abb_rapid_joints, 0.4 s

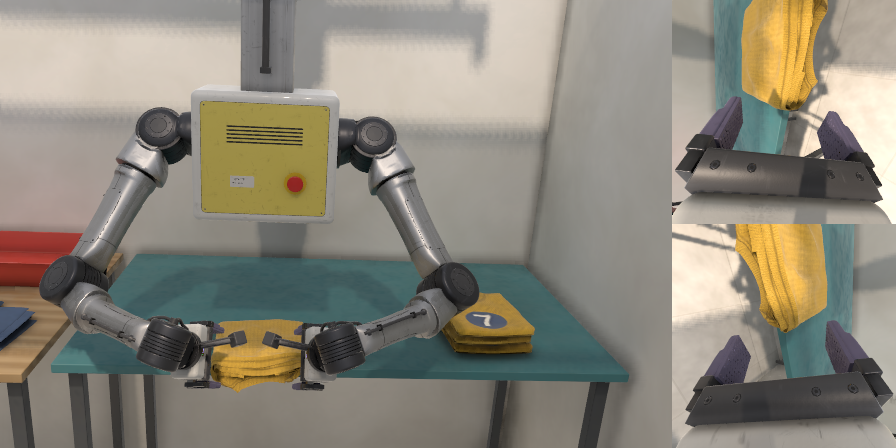R joints -36 29 -122 93 -101 -104 21, -270 -96 68, 76 34 -55, 59 0 81, 94. L joints -34 26 -125 92 -98 -107 21, -271 85 68, 76 -33 -55, -59 -1 -81, 94. Torso joints 386. Base. Camera -1335 -83 668, 96 -6 -29, -4 -100 5
T_ROB_R: MoveAbsJ [-36.2,28.5,-122.2,92.7,-100.6,-103.9,21.5], vmax, fine, tool0;
T_ROB_R: g_MoveTo 94.0;
T_ROB_L: MoveAbsJ [-34.5,25.6,-125.5,91.8,-97.9,-106.9,21.1], vmax, fine, tool0;
T_ROB_L: g_MoveTo 93.6;
Set_torso [385.9];
Set_base [0.0,0.0,0.0];

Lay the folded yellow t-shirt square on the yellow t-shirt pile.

T_ROB_R: MoveAbsJ [-40.3,25.9,-112.9,77.7,-111.8,-104.7,27.1], vmax, fine, tool0;
T_ROB_L: MoveAbsJ [-38.9,23.2,-116.1,76.2,-109.0,-107.1,26.5], vmax, fine, tool0;
Set_base [-0.1,0.1,0.0];
